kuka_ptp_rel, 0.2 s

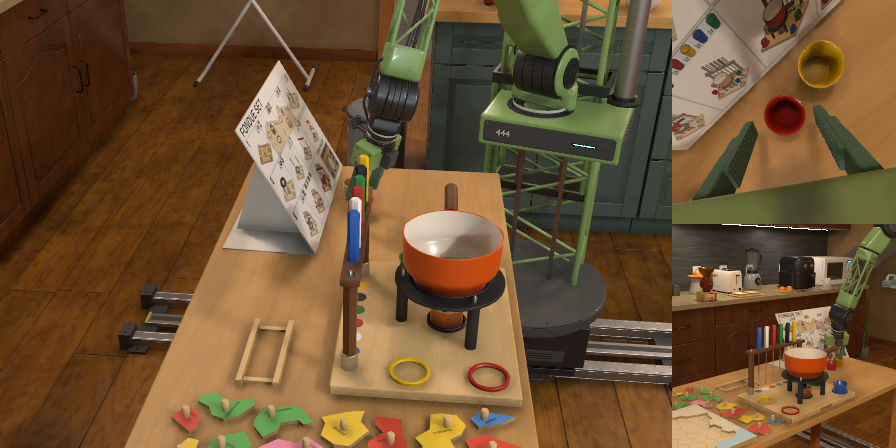R joints 16 37 122 -42 26 124, 681 -253 59, -6 -28 -96, -98 20 0, 75. Torso joints 561. Base. Camera 2196 350 885, -80 -35 -49, -40 92 0

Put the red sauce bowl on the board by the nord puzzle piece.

PTP_REL {A1 0.17, A2 0.64, A3 0.07, A4 -1.04, A5 -0.55, A6 0.98}
